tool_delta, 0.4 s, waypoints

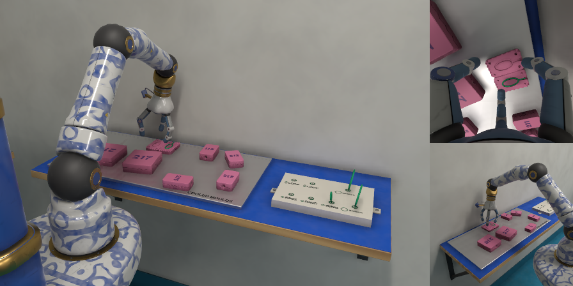R -206 523 1294, -19 98 7, 94 16 31, 81, tips 0 -49 147, 41 24 147, -42 24 147. Base. Camera 584, 0 40 92, 100 0 0

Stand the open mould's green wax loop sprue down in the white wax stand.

R477519506492486429467t500513491i483490487m518490486 B500500500
